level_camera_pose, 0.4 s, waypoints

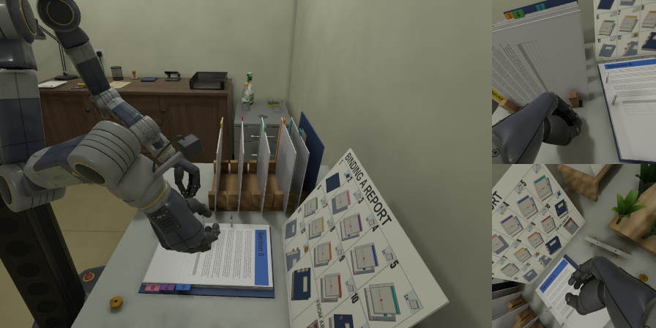R -67 355 425, 30 56 77, 36 68 -63, 13, tips 15 33 124, 21 61 125, 5 61 125, -12 61 121, -28 64 110. L -174 511 730, 4 92 -39, -94 -10 -34, 0, tips 15 -42 124, 22 -51 126, 4 -49 125, -12 -51 122, -28 -53 109. Base. Camera 561, 0 48 88, 100 -1 0
R483589356530556577536568437013t500500500i500500500m500500500r500500500l500500500 L456628432504592461406490466000t500500500i500500500m500500500r500500500l500500500 B500500500

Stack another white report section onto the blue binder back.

R491567370521564574563549440013m499500500l501501500 L456628433504592461406490466000t501497500i500502499
